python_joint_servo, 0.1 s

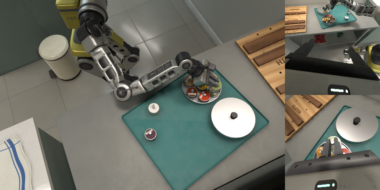R joints 43 50 -25 93 -142 73 29, 602 -396 127, 71 -13 -69, -17 -99 0, 11. L joints 67 54 -19 113 -63 90 -23, 377 163 347, 18 -79 -58, -98 -12 -13, 110. Torso joints 361. Camera 374 -933 1142, -9 43 -90, 100 2 -9
right.servo_j([0.750, 0.878, -0.439, 1.632, -2.471, 1.275, 0.501])
right.gripper.move(0.011)
left.servo_j([1.161, 0.946, -0.340, 1.980, -1.105, 1.565, -0.405])
left.gripper.move(0.110)
torso.move(0.361)

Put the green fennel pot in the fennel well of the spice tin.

right.servo_j([0.755, 0.851, -0.455, 1.623, -2.489, 1.267, 0.508])
right.gripper.move(0.000)
left.servo_j([1.160, 0.946, -0.339, 1.980, -1.105, 1.565, -0.406])
